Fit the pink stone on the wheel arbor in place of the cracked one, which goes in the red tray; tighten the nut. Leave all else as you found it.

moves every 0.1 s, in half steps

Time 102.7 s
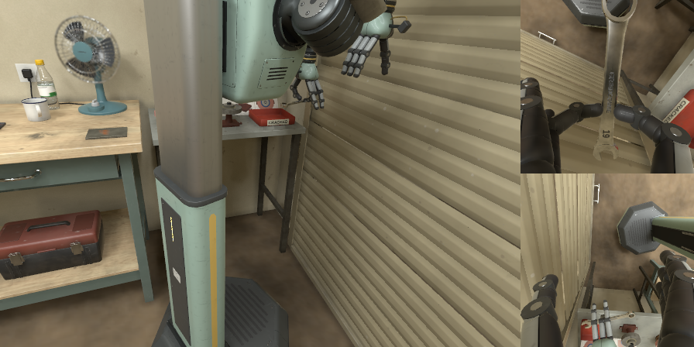C527 R578528480500600500416500445126t500425645i523574647m500574647r477574647e591436408 L542570547500600500431500572012t500517630i523411640m500487631r477421644e481469579

B512558567
L500494489500500500500 B511552562
B510545555
B508534542
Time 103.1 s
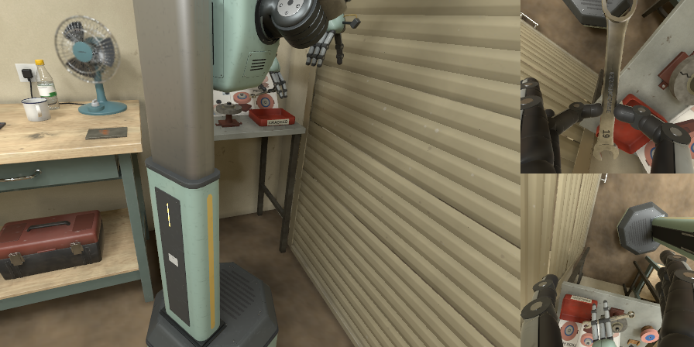C527 R559528515500600500427500432126t500425645i523574647m500574647r477574647e584437449 L512570575500600499419501559012t500517630i523411640m500488631r477421644e444469597

L504496494 B505521525
B502509510
hold
hold
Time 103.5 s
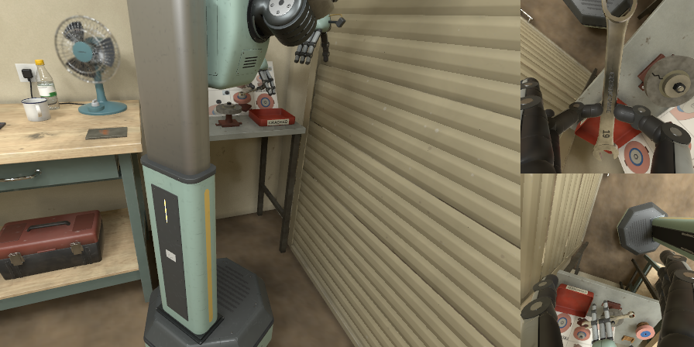C527 R550528527500600500431500427126t500425645i523574647m500574647r477574647e581437459 L500570584500600499416501554012t500517630i523411640m500488631r477421644e435469601

hold
hold
hold
hold
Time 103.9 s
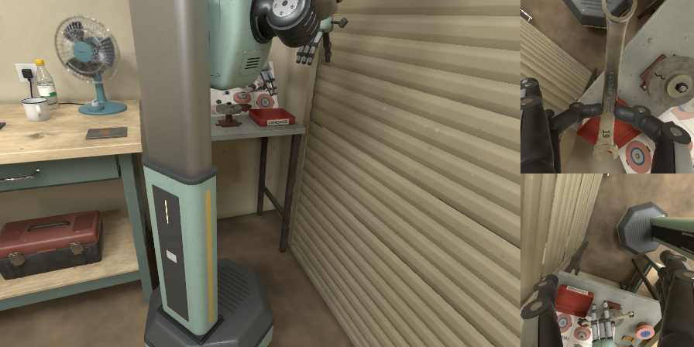C527 R551528527500600500431500427126t500425645i523574647m500574647r477574647e581437459 L501570584500600500416500554012t500517630i523411640m500488631r477421644e434469601

hold
hold
hold
L482500503500504500500
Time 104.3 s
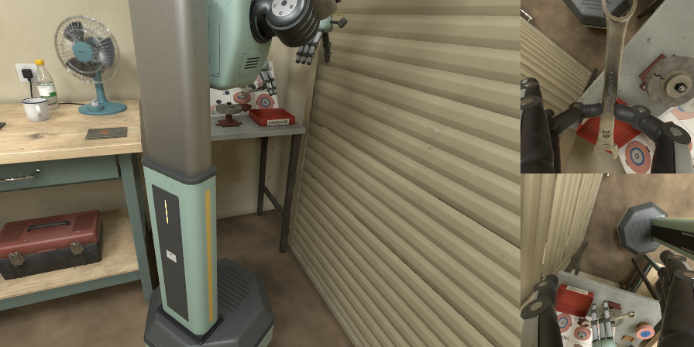C527 R551528527500600500431500427126t500425645i523574647m500574647r477574647e581437459 L501570584500600500416500554012t500517630i523411640m500488631r477421644e434469601

L460506512500510500500
L438508518500514500500
L427510521500516500500
L420512521500518500500
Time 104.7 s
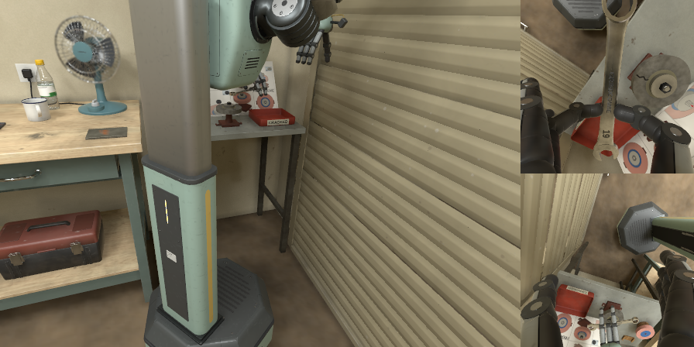C527 R551528527500600500431500427126t500425645i523574647m500574647r477574647e581437459 L489572587500600500421500562012t500517630i523411640m500488631r477421644e423471602

L418512522500520500500e422508499
L419510524500520500500e422510495
L421510523500520500500e421512491
L420512521500520500500e419516487
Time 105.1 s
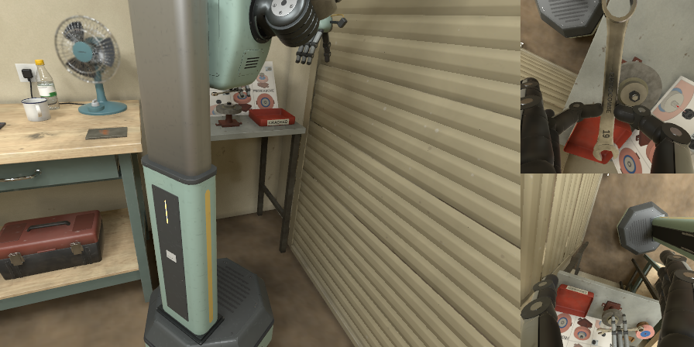C527 R551528527500600500431500427126t500425645i523574647m500574647r477574647e581437459 L474574592500600499430501572012t500517630i523411640m500488631r477421644e404474601

L420512521500520500500e422520484
L421512523501518502500e426524482
L421512523501518502500e426526478
L420512521500520500500e423526470
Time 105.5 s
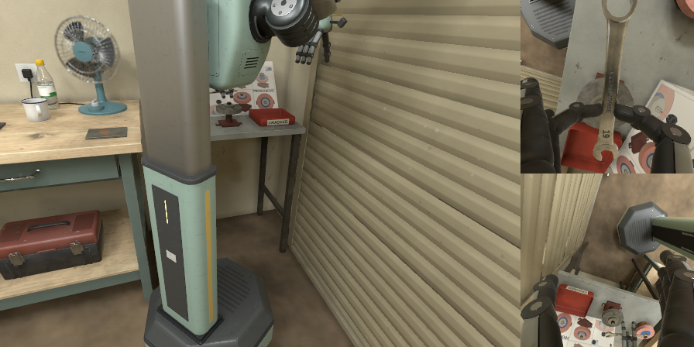C527 R551528527500600500431500427126t500425645i523574647m500574647r477574647e581437459 L454578599500600500443501582012t500517630i523411640m500488631r477421644e386479597

L422510521500520500500e426526467
L421510523501520502500e430532466
L423512522501518502500e434536464
L423512522500518500500
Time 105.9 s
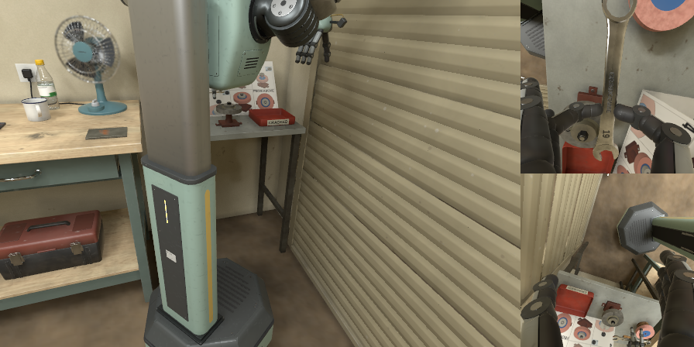C527 R550528527500600500431500427126t500425645i523574647m500574647r477574647e581437459 L437581604501600499456501590012t500517630i523411640m500488631r477421644e370486588

L426512525500518500500
L429512528501514502500
L430510530501512502500
L432510534500512500500
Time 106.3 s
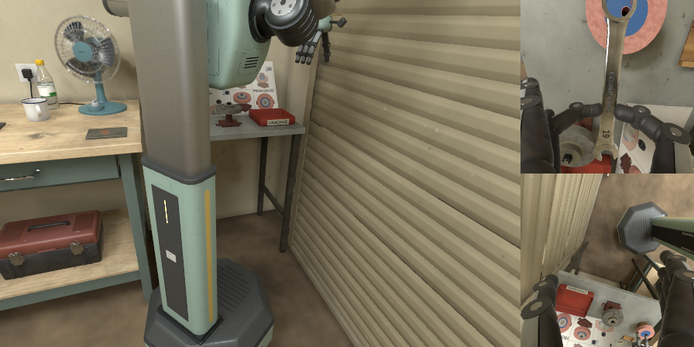C527 R550528527500600500431500427126t500425645i523574647m500574647r477574647e581437460 L423584610501600499466501594012t500517630i523411640m500488631r477421644e359495579

L436510539500510500500
L439510542501506502500
L444510544503504501500
L450510546
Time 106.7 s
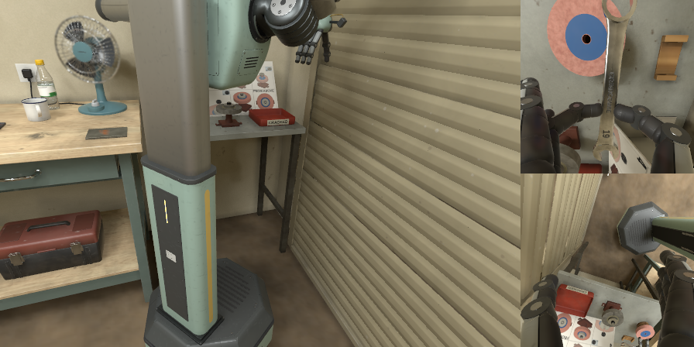C527 R550528527500600500431500427126t500425645i523574647m500574647r477574647e581437460 L409587620501600499472501596012t500517630i523411640m500488631r477421644e354499575

L453510549
L457508549501496502500
L459508553501494502500
L461508554
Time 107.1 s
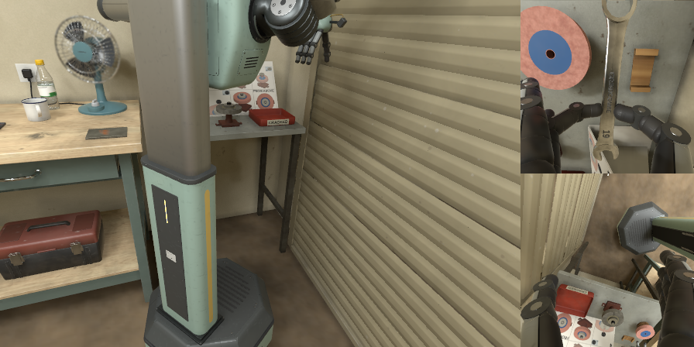C527 R550528527500600500431500427126t500425645i523574647m500574647r477574647e581437460 L398590631500600499471501596012t500517630i523411640m500488631r477421644e356498577

L463508552502496499500
L466514548502494499500
L471520540e526500526
L483526528501498502500e523506525
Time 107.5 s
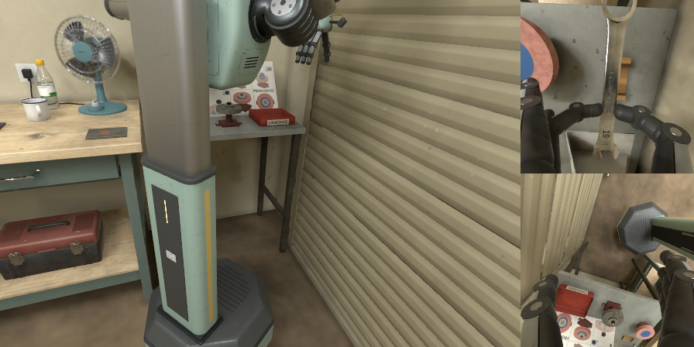C527 R550528527500600500431500427126t500425645i523574647m500574647r477574647e581437459 L390594644501600499468501595012t500517630i523411640m500488631r477421644e361496582

L495532519e520510524
L500530511503498501500
L503528503
L506522500
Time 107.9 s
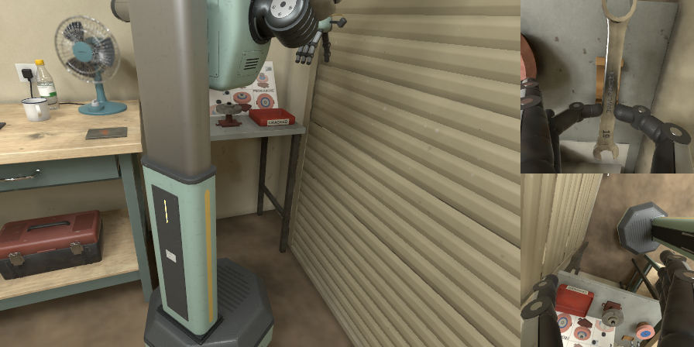C527 R550528527500600500431500427126t500425645i523574647m500574647r477574647e581437459 L389602648500600499466501594012t500517630i523411640m500488631r477421644e365498585

L506518498
L501510497
hold
hold
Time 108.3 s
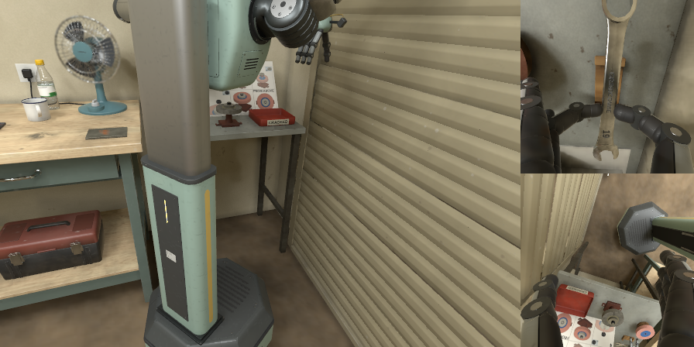C527 R550528527500600500431500427126t500425645i523574647m500574647r477574647e581437459 L390605648500600499467501594012t500517630i523411640m500488631r477421644e366499586

L500496496
L500498496t500487492m500519488r500501501
L501506497t500486492m500520487
L501514497500502500500t500486491
L501518497m500520486
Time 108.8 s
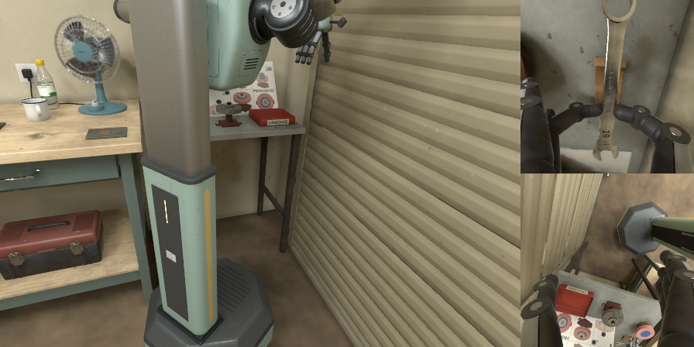C527 R550528527500600500431500427126t500425645i523574647m500574647r477574647e581437459 L390607648500600499467501594012t500517630i523411640m500487631r477422645e367499587

L503518497
L502516495
L500512496
L501512497
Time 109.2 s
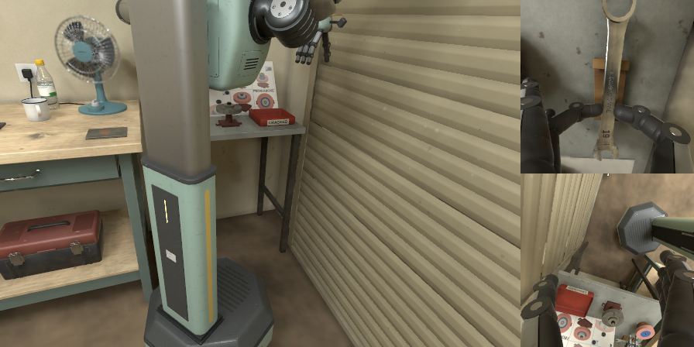C527 R550528527500600500431500427126t500425645i523574647m500574647r477574647e581437459 L390611647500600499467501595012t500517630i523411640m500487631r477422645e368500588

L501510497
L501508497500502500500e507510501
L499508498t500489493m500516490e505514502
L499504496t500496498m500506497
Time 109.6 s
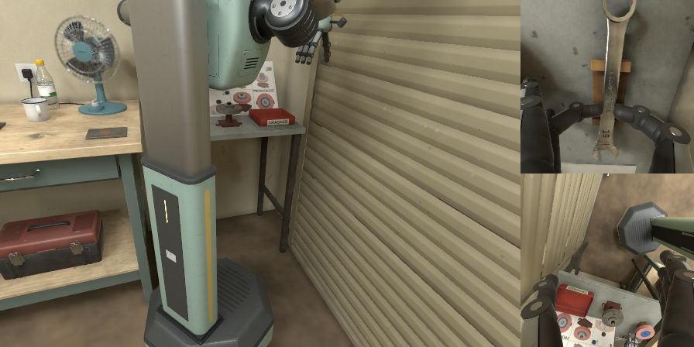C527 R550528527500600500431500427126t500425645i523574647m500574647r477574647e581437459 L390614648500600499468501595012t500517630i523411640m500487631r477422645e369502588

Lt500501500m500500501
L501498497m500499500
Lt500501500m500498500
Lt500502500
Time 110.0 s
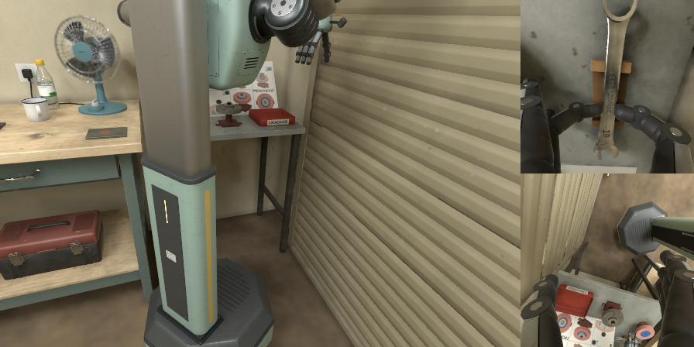C527 R550528527500600500431500427126t500425645i523574647m500574647r477574647e581437459 L390615648500600499468501595013t500517630i523411640m500487631r477422645e369503588

Lt500504500m500496500
Lt500506500i500496497m500493500r500492496
Lt500506499i500491493m500492499r500486492
Lt500504499m500495499r500486492
